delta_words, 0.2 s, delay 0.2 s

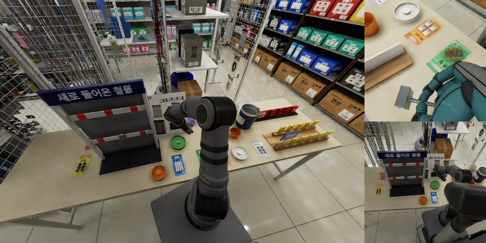R 46 611 518, 17 69 70, 53 54 -66, 0, tips 14 29 90, 17 42 91, 5 38 54. Base. Camera 763, 0 73 68, 100 0 0

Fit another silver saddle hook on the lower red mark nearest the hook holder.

R left 107 up 42 near 67 tipaway 1 ccw 27 tipright 1t501504499i500496498m500500500 B500500500
